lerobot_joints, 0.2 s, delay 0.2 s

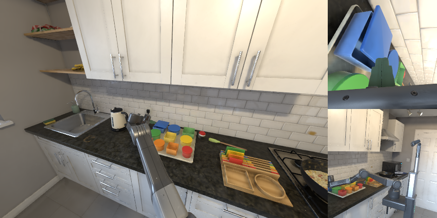R joints -43 80 24 -63 81 12, 786 367 137, 64 -61 -48, 33 -35 88, 0. Torso joints 524. Base. Camera -79 29 691, 88 25 -40, 27 -96 0
{"j1.pos": -42.9, "j2.pos": 79.6, "j3.pos": 23.5, "j4.pos": -62.6, "j5.pos": 80.6, "j6.pos": 11.6, "grip.pos": 0, "t1.pos": 524.0, "forward.pos": 0.0, "left.pos": 0.0, "turn_left.pos": 0.0}

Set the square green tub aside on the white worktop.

{"j1.pos": -34.9, "j2.pos": 70.0, "j3.pos": 31.7, "j4.pos": -46.0, "j5.pos": 79.1, "j6.pos": 15.0, "grip.pos": 60, "t1.pos": 523.9, "forward.pos": 0.0, "left.pos": 0.0, "turn_left.pos": 0.0}
